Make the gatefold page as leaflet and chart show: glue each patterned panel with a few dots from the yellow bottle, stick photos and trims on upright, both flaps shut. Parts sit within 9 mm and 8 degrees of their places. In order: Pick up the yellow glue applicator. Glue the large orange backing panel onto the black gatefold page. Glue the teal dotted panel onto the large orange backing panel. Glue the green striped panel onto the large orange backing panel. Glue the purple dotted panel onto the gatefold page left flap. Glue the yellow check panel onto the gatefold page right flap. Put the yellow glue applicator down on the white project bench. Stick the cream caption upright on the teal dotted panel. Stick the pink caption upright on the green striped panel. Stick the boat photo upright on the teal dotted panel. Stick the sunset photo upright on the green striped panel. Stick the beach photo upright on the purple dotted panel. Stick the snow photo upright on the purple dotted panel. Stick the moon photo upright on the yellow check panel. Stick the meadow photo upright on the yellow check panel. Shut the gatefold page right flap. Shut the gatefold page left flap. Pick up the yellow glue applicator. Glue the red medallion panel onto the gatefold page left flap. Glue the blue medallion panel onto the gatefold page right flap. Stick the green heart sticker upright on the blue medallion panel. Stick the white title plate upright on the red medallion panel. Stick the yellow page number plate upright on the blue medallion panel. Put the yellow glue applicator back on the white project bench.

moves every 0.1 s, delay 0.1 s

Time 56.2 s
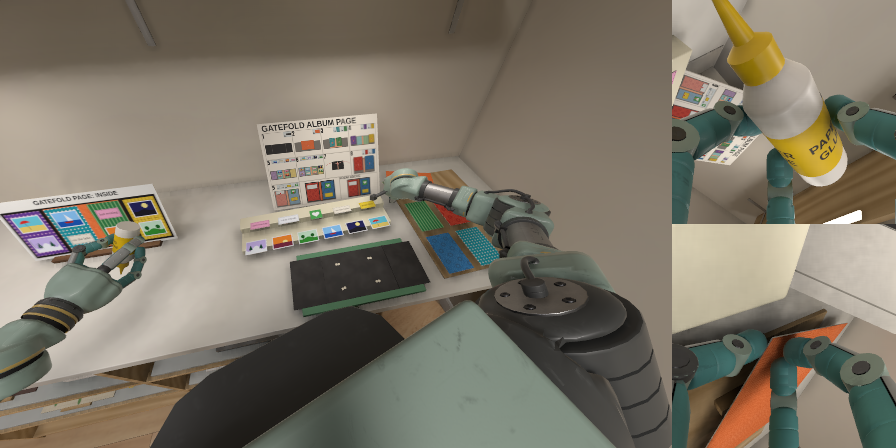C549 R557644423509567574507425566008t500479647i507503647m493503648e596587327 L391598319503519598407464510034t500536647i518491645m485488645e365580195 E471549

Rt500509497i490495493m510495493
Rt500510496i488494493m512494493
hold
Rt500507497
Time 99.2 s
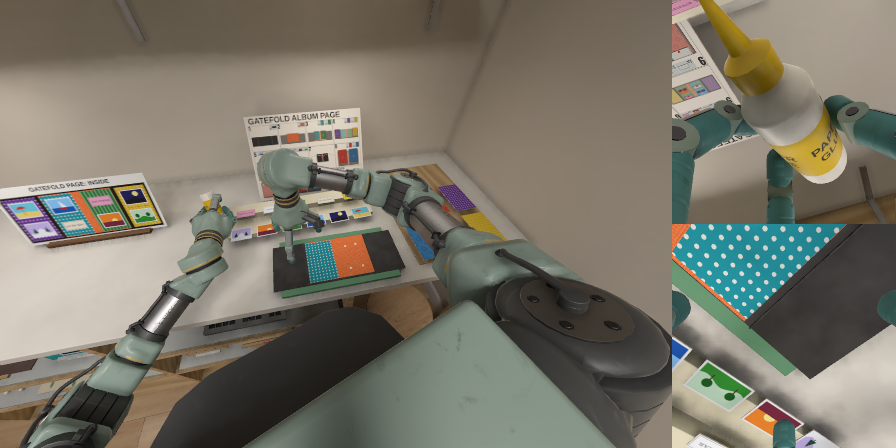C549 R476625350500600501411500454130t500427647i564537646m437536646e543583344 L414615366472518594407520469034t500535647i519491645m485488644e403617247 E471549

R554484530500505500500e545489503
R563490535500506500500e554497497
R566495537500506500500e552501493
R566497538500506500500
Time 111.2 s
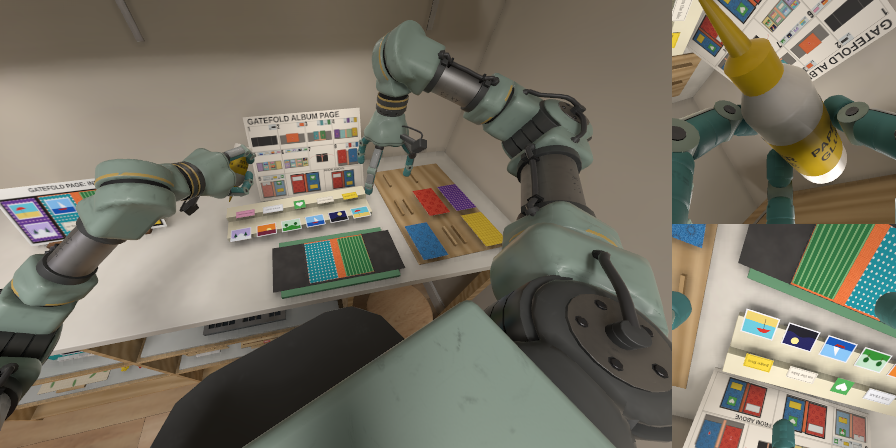C549 R529582366500600500400499493124t500430647i560535647m439535646e590545338 L454575356533543584409491540034t500535647i519491645m485488644e388582264 E471549

L556532483509536504500
L551545485512531502500
R500499498 L544555487512526500500
L535564490511519499500e518545483
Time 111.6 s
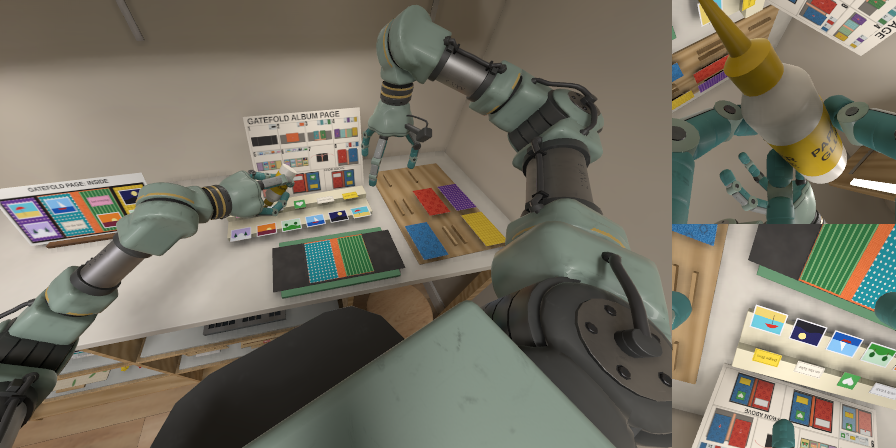C549 R530580367500600500400500494124t500430647i560535647m439535646e590543337 L474590350563535569432481571034t500535647i519491645m485488644e392593261 E471549

L526567492509513499500e519542482
L517567493
L510563495503503500500
L505552496
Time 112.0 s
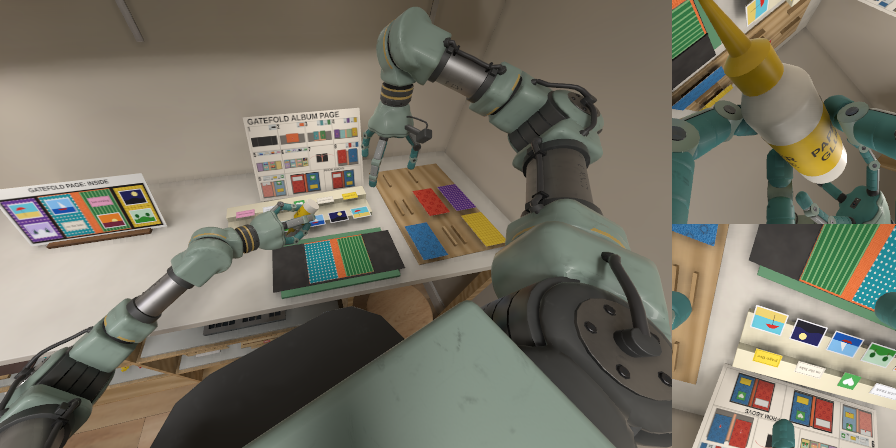C549 R530581367500600500400500494124t500430647i560535647m439535646e590543337 L482617348571529564441476577034t500535647i519491645m485488644e398607255 E471549

L502539498
L500522498
hold
hold
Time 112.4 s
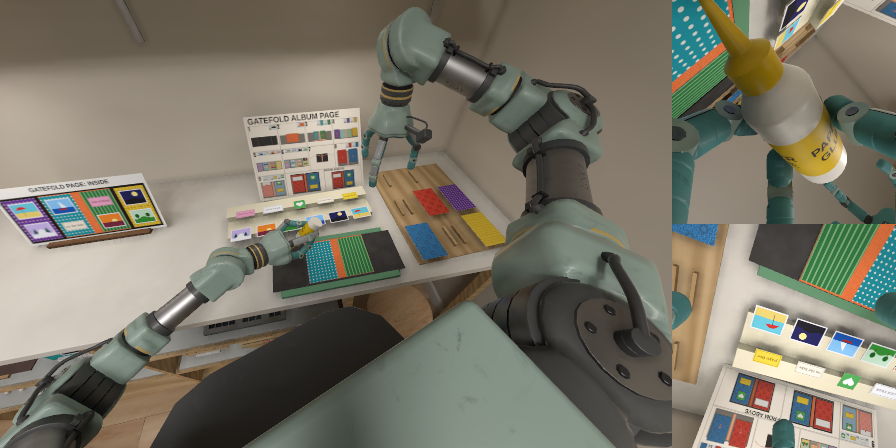C549 R530581367500600500400500494124t500430647i560535647m439535646e590543337 L483626348571529564441475577034t500535647i519491645m485488644e400611253 E471549

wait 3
L500497499
L501497499
L501497498
hold
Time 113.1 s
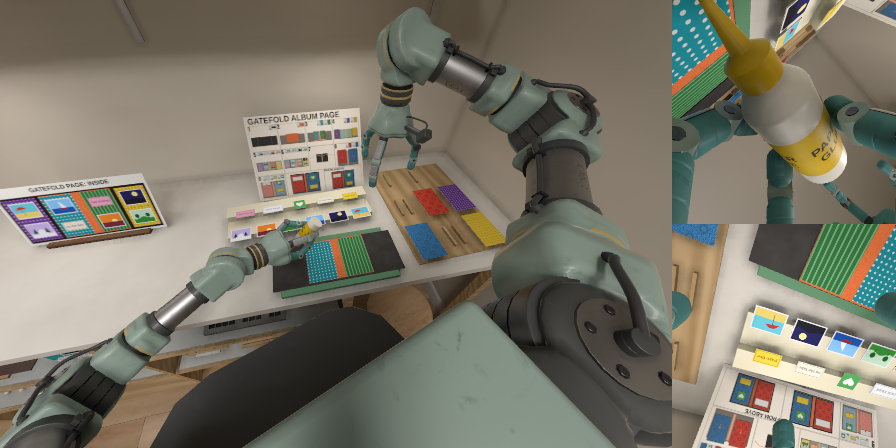C549 R530581367500600500400500494124t500430647i560535647m439535646e590543337 L483625348571529564441475577034t500535647i519491645m485488644e400610253 E471549

hold
hold
L493504497
L487510496
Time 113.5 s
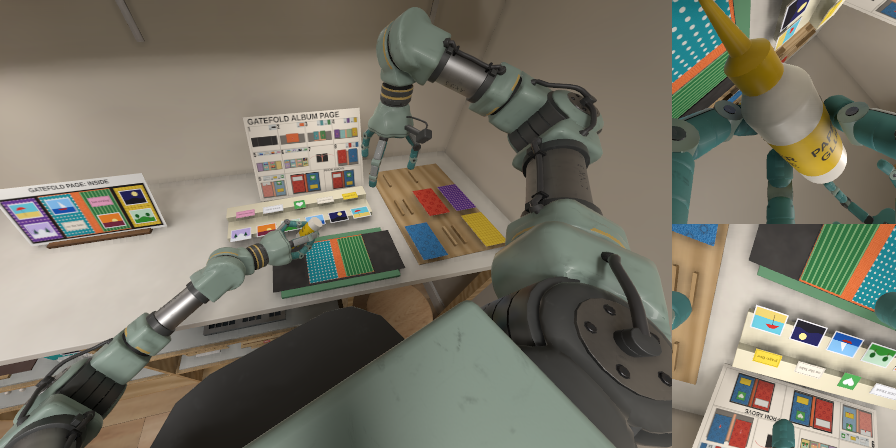C549 R530581367500600500400500494124t500430647i560535647m439535646e590543337 L483626348571529564441475577034t500535647i519491645m485488644e399610253 E471549

L483514495e492498493
L484514495
L486512495
L489509495
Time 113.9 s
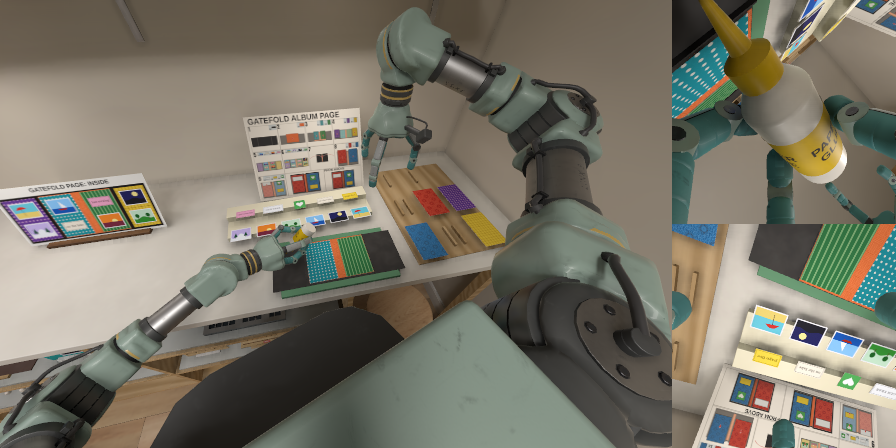C549 R530581367500600500400500494124t500430647i560535647m439535646e590543337 L477631347571529564441475577034t500535647i519491645m485488644e396610250 E471549

L494504496
L498501497
hold
hold
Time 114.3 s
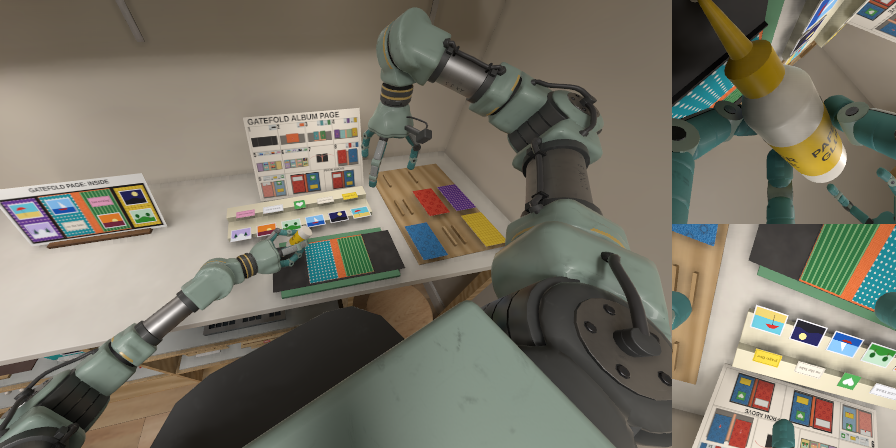C549 R530581367500600500400500494124t500430647i560535647m439535646e590543337 L475633346571529564441475577034t500535647i518491645m485488644e396610249 E471549

L504495499
L509491497
L515488482500500500500
L517489464
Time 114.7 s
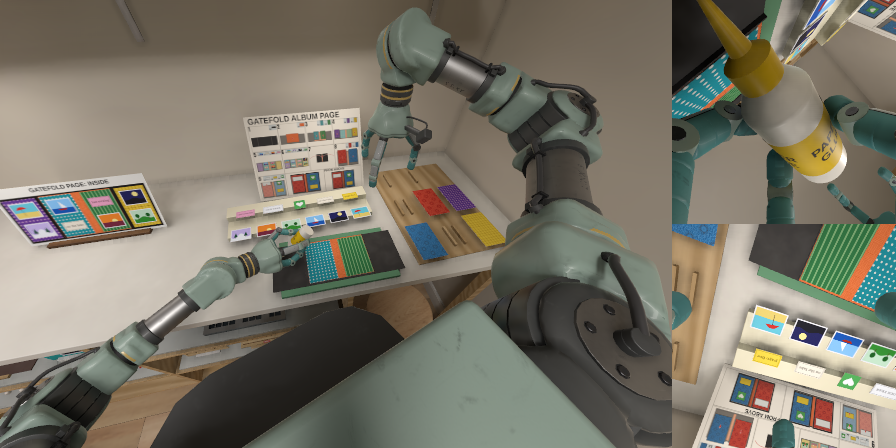C549 R530581367500600500400500494124t500430647i560535647m439535646e590543337 L479631343571529564441475577034t500535647i519491645m485488644e396610248 E471549

L514495449
L507500447
L499505461
L493507480
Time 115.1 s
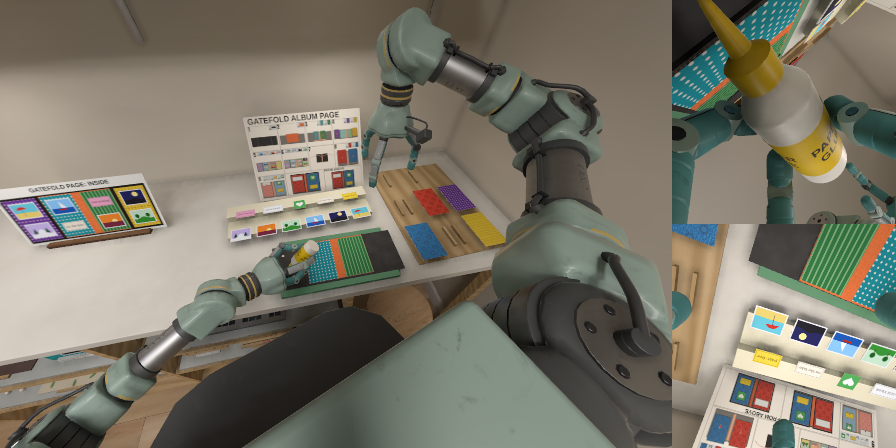C549 R530580367500600500400500494124t500430647i560535647m439535646e590543338 L481631328571529564441475577034t500535647i519491645m485488644e395618235 E471549

L493506494
L496503499
hold
L501498498
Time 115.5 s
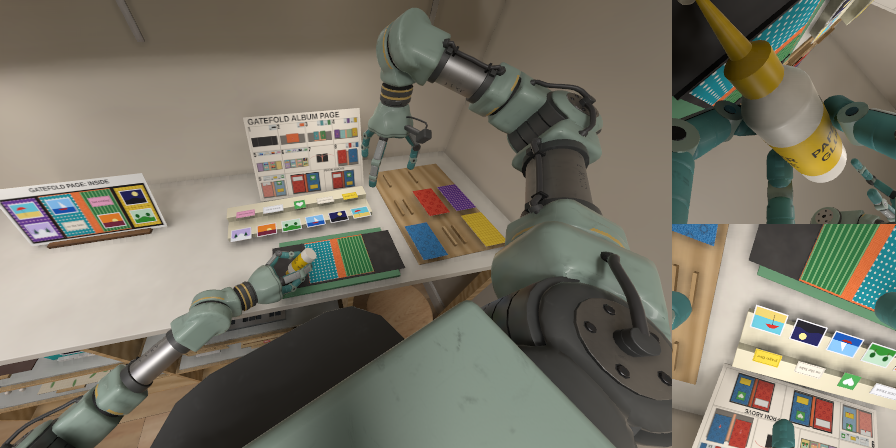C549 R530581367500600500400500494124t500430647i560535647m439535646e590543337 L479633327571529564441475577034t500535647i518491645m485488645e394617233 E471549

L504495499
L510491500e511507505
L524491504
L535494506
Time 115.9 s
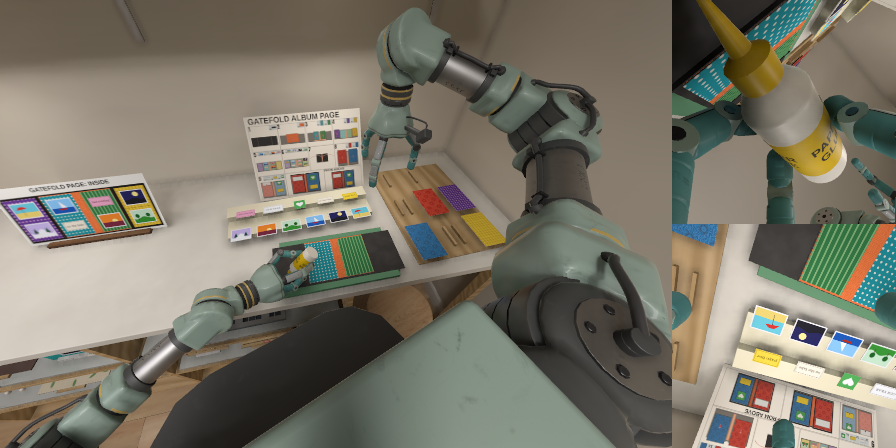C549 R530581367500600500400500494124t500430647i560535647m439535646e590543338 L485631328571529564441476577034t500535647i519491645m485488644e398620235 E471549

L526501504
L507506500
L494506497
hold
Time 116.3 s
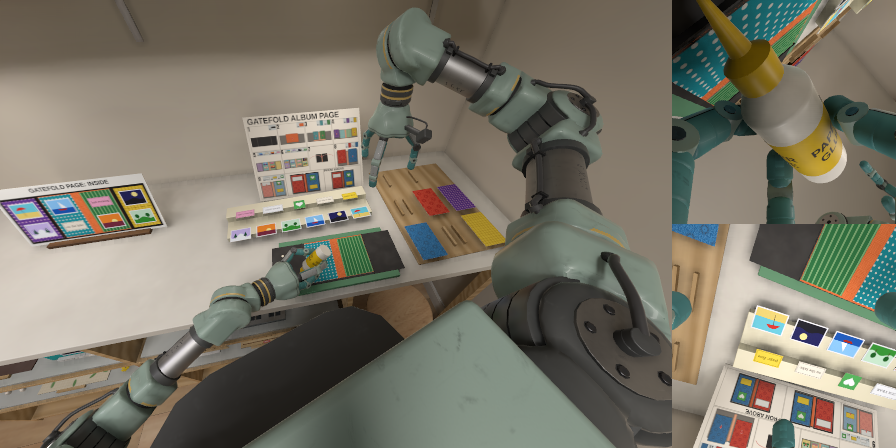C549 R530581367500600500400500494124t500430647i560535647m439535646e590543337 L488633328571529564441475577034t500535647i519491645m485488644e402623236 E471549

hold
L500498499
L505495500
L508491501
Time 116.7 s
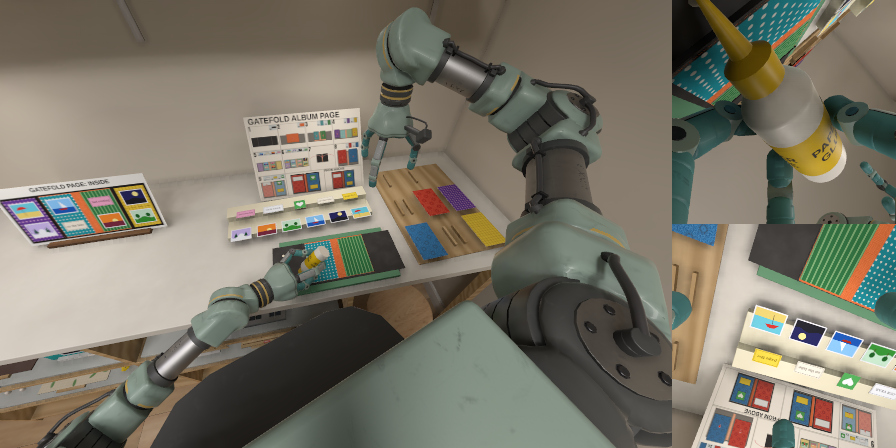C549 R530581367500600500400500494124t500430647i560535647m439535646e590543338 L488633329571529564441475577034t500535647i519491645m485488644e402623236 E471549

hold
hold
L500498499
hold
